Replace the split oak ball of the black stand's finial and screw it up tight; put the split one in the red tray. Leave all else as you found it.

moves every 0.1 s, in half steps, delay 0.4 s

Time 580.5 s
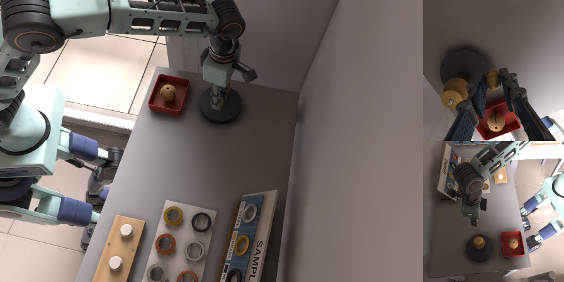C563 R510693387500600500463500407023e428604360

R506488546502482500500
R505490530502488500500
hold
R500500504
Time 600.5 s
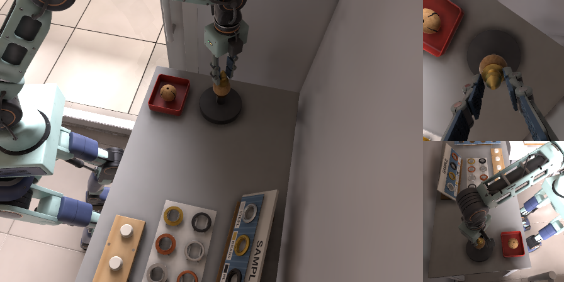C563 R512695407500600500577500564034e428608390

R500500500500396500500
R500500500500398500500
R500500500500398500500
R500500498500398502500
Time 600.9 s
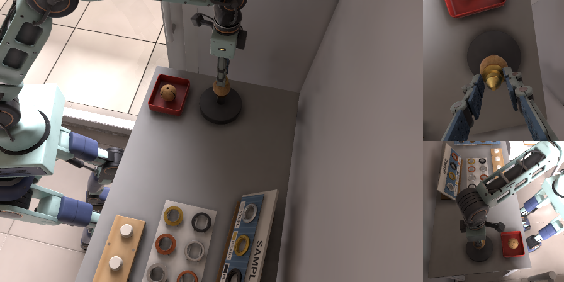C563 R512695407500600500511500599034e429607386

R500500500500396502500
R500500500500398500500
R500500500502400500500
R500500500502396500500
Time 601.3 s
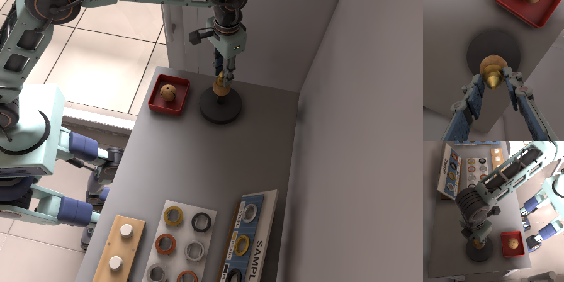C563 R512695407501600500438500578034e430607381

R500502500500398500500
R500500500500398500500
R500500500500398500500
R500500500500398500500
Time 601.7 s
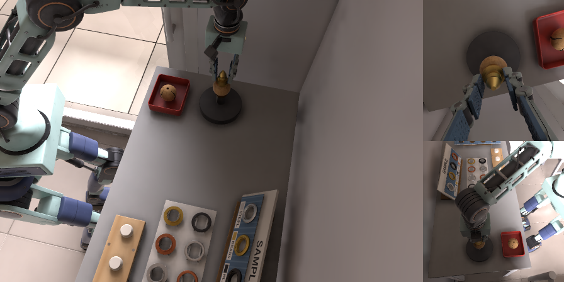C563 R512695407500600500401500512034e432608377

R500500500500398502500
R500500498500402502500
R500500500502418500500
R500500502502440500466
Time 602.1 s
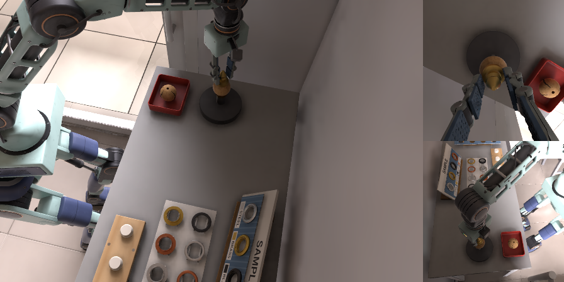C563 R512695407501600500427500432034e434609371

R500500500500468500500
R500502500500496500500
R500500500500522500500
R500500498500546500500
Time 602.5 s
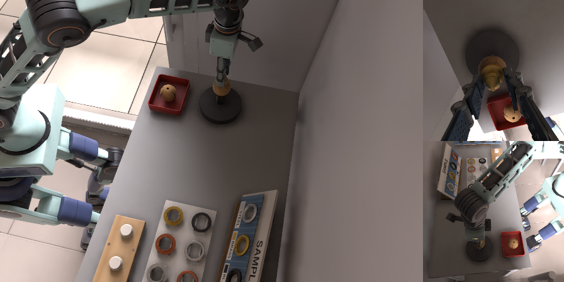C563 R512695407500600500485500401034e435610368

R500500498500574500500
R500500498498594500500
R500500500498602500500
R500500500498600500500
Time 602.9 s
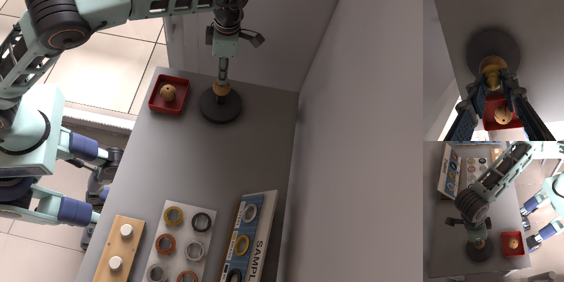C563 R512696407500600500482500402024e435610368

R500500500498602500500
R500500498498602500500
R500500498498602500500
R500500500498602500500
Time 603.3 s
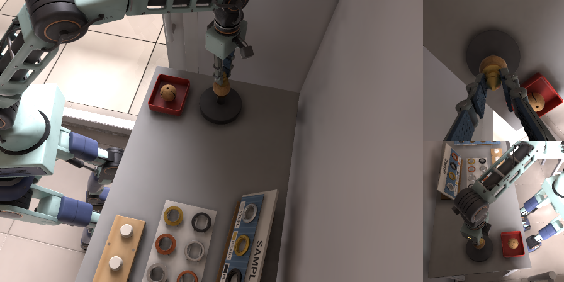C563 R512696407500600501423500436024e433608373

R500500500498604500500
R500500500498604500500
R500500500498600500500
R500500500498602500500
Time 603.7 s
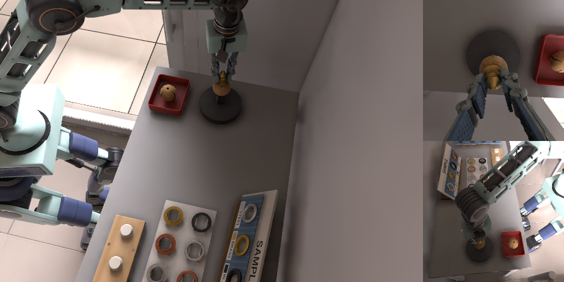C563 R512696407500600501400500507024e432607377

R500500500498604500500
R500500500498602500500
R500500500498600500500
R500500500498602500500
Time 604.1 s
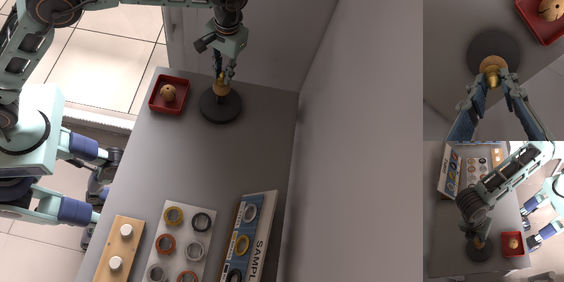C563 R512696407500600500434500575024e430607381

R500500500498604500500
R500500500498604500500e491502529
R500500500498600500500
R500500500498602500500
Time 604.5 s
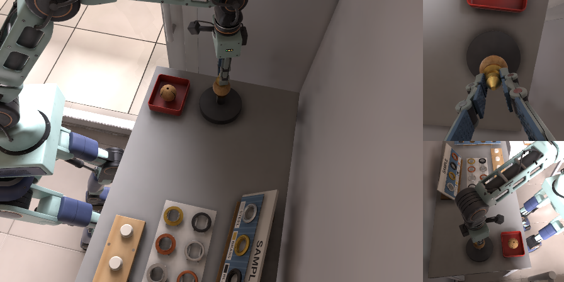C563 R512696407500600500495500600023e430607384

R500500500498602500500
R500500500498602500500
R500500500498602500500
R500500500498602500500
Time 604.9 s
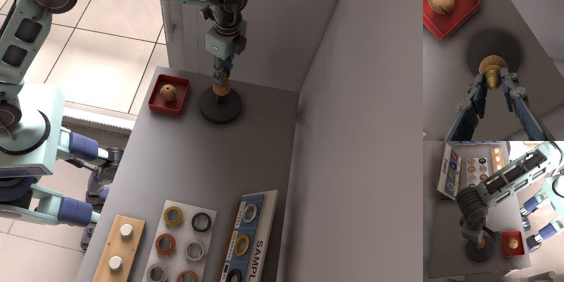C563 R512696407500600501573499568023e428608390

R500498500498602500500
R500498500498598500500
R500498500498582500500
R500498500500560500500
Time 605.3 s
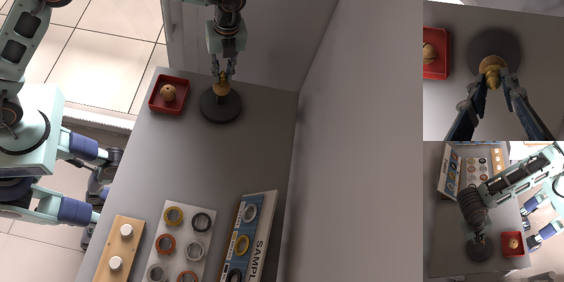C563 R512696407501600501600499497023e427609395

R500498500500532500500
R500498500500510500500
hold
hold
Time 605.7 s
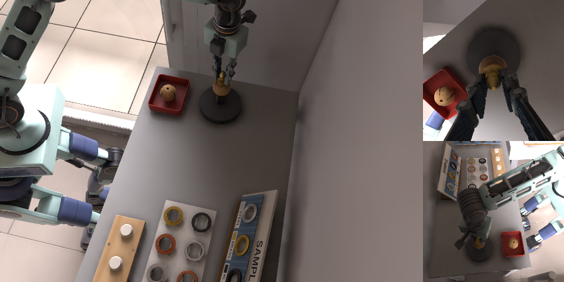C563 R512696407500600500580500440023e426610398

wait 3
R500496500
hold
hold
R500496500500478500510
R500496500500450500500
R500498500500424500500
R500502498500408500500
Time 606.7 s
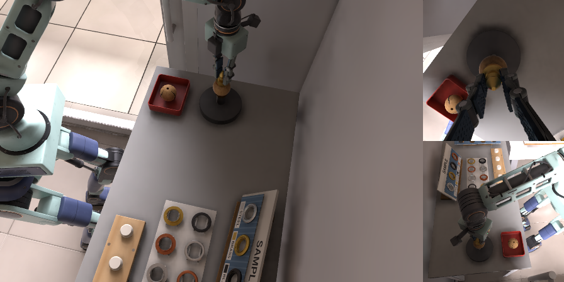C563 R512696407500600500570500429023e426610399

R498502498500400502500
R498500498500398502500
R500500500500398500500
R500500502502396500500
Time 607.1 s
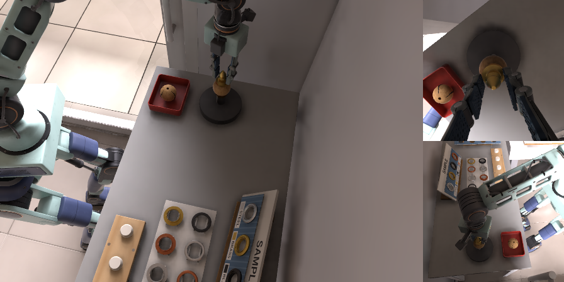C563 R512695407501600500590500456034e426609397

R500500500502398500500
R500500500500398500500
R500500500500398500500
R500500500500398502500
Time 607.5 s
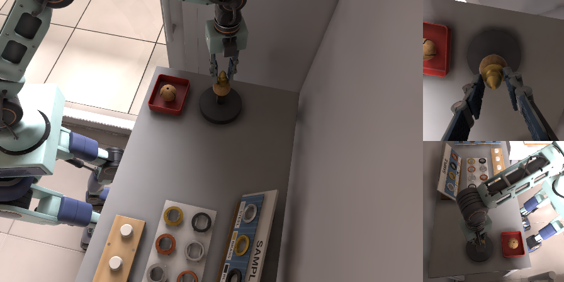C563 R512695407500600500595500531034e427608392

R500500498500400502500
R500500500500400500500
R500500500502398500500
R500500500502396500500
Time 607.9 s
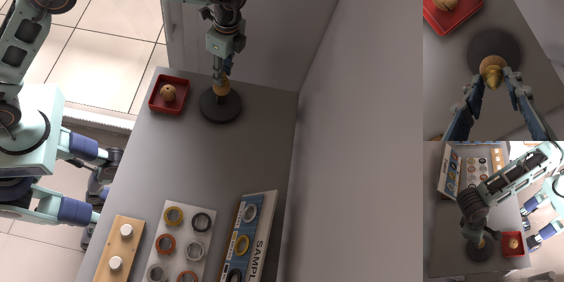C563 R512695407500600500537500593034e429607386

R500500500500398500500
R500500502500396500500
R500500500500396502500
R500500498500398502500
